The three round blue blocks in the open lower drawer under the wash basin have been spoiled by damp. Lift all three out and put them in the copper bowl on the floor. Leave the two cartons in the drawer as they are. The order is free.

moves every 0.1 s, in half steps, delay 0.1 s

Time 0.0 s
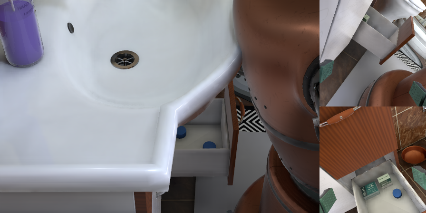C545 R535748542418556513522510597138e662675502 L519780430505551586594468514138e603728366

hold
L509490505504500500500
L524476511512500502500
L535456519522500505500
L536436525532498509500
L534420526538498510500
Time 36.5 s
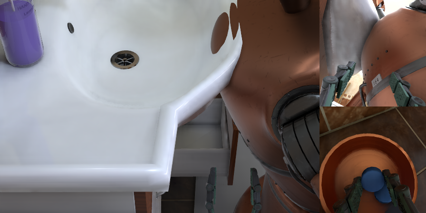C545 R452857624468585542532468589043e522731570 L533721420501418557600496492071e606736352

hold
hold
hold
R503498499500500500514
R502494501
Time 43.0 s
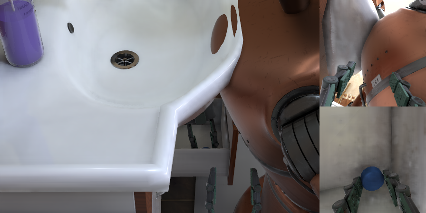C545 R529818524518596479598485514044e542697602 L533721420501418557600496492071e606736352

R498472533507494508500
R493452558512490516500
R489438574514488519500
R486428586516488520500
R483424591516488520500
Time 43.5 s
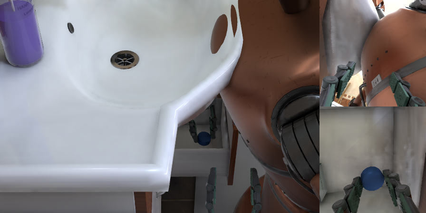C545 R527809536509599487598494520044e545687606 L533721420501418557600496492071e606736352

R478424593514488517500
R477426595513490514500
R470430598511492513500
R466434598511492513500
R461442602509494512500
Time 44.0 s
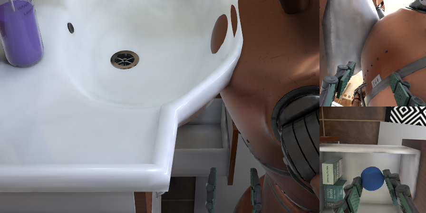C545 R522791558496600498596504528044e548658608 L533721420501418557600496492071e606736352

R456448604507494513500
R449456604506496515500
R442464600505496516500
R429476591504498521500
R414486580505498524500
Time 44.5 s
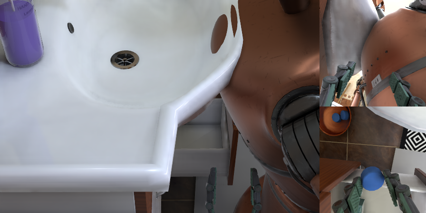C545 R510780582485599503594514532044e547635604 L533721420501418557600496492071e606736352

R401500566506498526500
R394514555506496526500
R392532543505496524500
R391544535505496519500
R394556526504494514500
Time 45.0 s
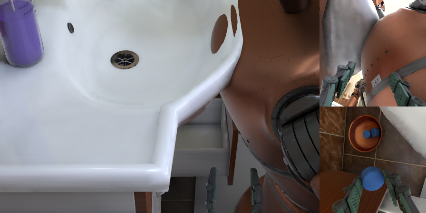C545 R486783596466594506589530535044e547641605 L533721420501418557600496492071e606736352

R399566521503494506500e467600509 Le498500499
R411580517504496500500e452600500
R418588516507498495500e434598491
R434598516509500491500e426596481
R444606519510500487500e422596472
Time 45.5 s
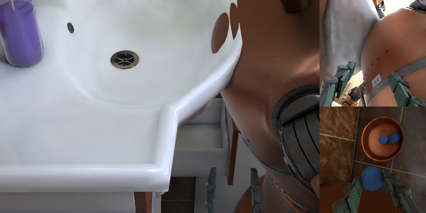C545 R465801602464593507587531539044e539663607 L533721420501418557600496492071e606736352

R455610523511500488500e424596464
R467612527511500488500
R477616529513500489500
R484618528516500493500
R487616527518500496500
